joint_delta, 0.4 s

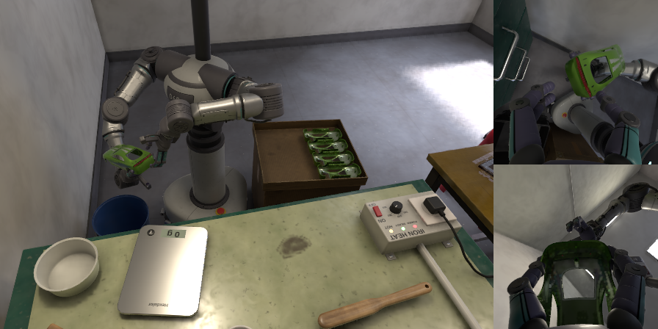R joints 74 3 57 56 77 -90 112, 378 72 806, 6 65 76, -100 9 0, 64, tips 0 -38 96, 8 37 96, -8 38 97. L joints 132 46 59 101 132 56 -75, 370 110 854, 21 -50 -84, -50 -79 35, 46, tips 0 29 96, 8 -28 96, -8 -28 97. Torso joints 104. Camera 819 663 1491, -62 -35 -70, -52 85 3

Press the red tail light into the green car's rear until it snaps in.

R502501499503500502499485t500538492i500474496m500466496 L402540549430626528424501t500500500i500499500m500500500
